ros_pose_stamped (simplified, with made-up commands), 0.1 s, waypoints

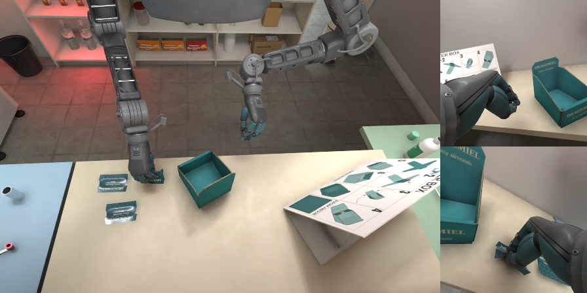R 335 -197 25, 7 10 -99, 99 -10 6, 3, tips 15 31 125, 21 48 125, 4 51 126, -12 47 122. L 248 114 114, 40 -30 -87, -88 -39 -27, 0, tips 11 -44 121, 21 -49 125, 3 -51 126, -13 -51 121. Camera 660 -44 745, -51 10 -86, 9 99 7
right_pose: {position: {x: 0.3346, y: -0.1969, z: 0.0248}, orientation: {x: -0.741, y: -0.669, z: -0.061, w: 0.015}}
right_gripper: {position: 0.0033}
right_thumb: {thumb_x: 0.0154, thumb_y: 0.0314, thumb_z: 0.1245}
right_index: {index_x: 0.0212, index_y: 0.0485, index_z: 0.1250}
right_middle: {middle_x: 0.0041, middle_y: 0.0508, middle_z: 0.1261}
right_ring: {ring_x: -0.0123, ring_y: 0.0471, ring_z: 0.1218}
left_pose: {position: {x: 0.2484, y: 0.1143, z: 0.1138}, orientation: {x: 0.793, y: -0.551, z: 0.259, w: 0.008}}
left_gripper: {position: 0.0000}
left_thumb: {thumb_x: 0.0109, thumb_y: -0.0436, thumb_z: 0.1206}
left_index: {index_x: 0.0214, index_y: -0.0490, index_z: 0.1250}
left_middle: {middle_x: 0.0031, middle_y: -0.0512, middle_z: 0.1261}
left_ring: {ring_x: -0.0126, ring_y: -0.0508, ring_z: 0.1215}

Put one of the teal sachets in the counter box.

right_pose: {position: {x: 0.3350, y: -0.1893, z: 0.0522}, orientation: {x: -0.740, y: -0.667, z: -0.085, w: -0.011}}
right_gripper: {position: 0.0000}
right_thumb: {thumb_x: 0.0164, thumb_y: 0.0459, thumb_z: 0.1205}
right_index: {index_x: 0.0201, index_y: 0.0401, index_z: 0.1222}
right_middle: {middle_x: 0.0047, middle_y: 0.0459, middle_z: 0.1240}
right_ring: {ring_x: -0.0123, ring_y: 0.0470, ring_z: 0.1218}
left_pose: {position: {x: 0.2482, y: 0.1148, z: 0.1139}, orientation: {x: 0.794, y: -0.550, z: 0.257, w: 0.007}}
left_thumb: {thumb_x: 0.0099, thumb_y: -0.0417, thumb_z: 0.1201}
left_index: {index_x: 0.0211, index_y: -0.0476, index_z: 0.1245}
left_middle: {middle_x: 0.0037, middle_y: -0.0496, middle_z: 0.1253}
left_ring: {ring_x: -0.0126, ring_y: -0.0505, ring_z: 0.1215}
